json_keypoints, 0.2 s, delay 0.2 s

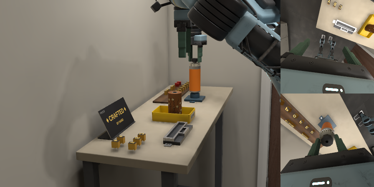R 460 -592 205, 0 0 -100, -82 57 0, 47. L 423 89 324, 0 0 -100, 0 -100 0, 110. Base. Camera 289 1145 443, 25 -94 -23, -97 -25 -4
{"right": {"points": [459.5, -592.1, 324.7, 487.5, -611.3, 204.8, 432.3, -573.0, 204.6]}, "left": {"points": [422.8, 88.9, 444.1, 422.8, 23.8, 324.1, 422.9, 153.8, 324.0]}, "base": [0.0, 0.0, 0.000]}

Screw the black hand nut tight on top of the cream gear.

{"right": {"points": [459.8, -592.7, 325.6, 492.6, -584.3, 205.6, 427.4, -600.3, 205.5]}, "left": {"points": [422.7, 88.9, 444.2, 422.8, 23.9, 324.2, 422.8, 153.9, 324.2]}, "base": [0.0, -0.1, 0.000]}
